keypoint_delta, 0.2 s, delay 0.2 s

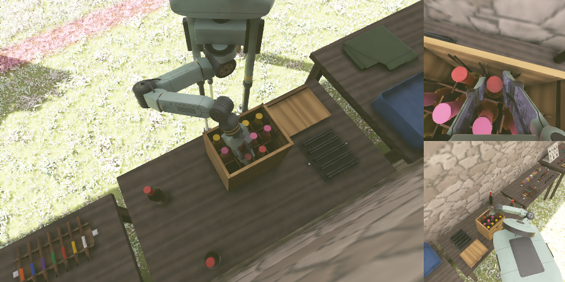R 86 879 300, 39 83 -41, -73 0 -69, 33. Base. Camera 1860, -6 92 39, 100 6 0

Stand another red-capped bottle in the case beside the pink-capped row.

R501494501508501507492501492 B500500500
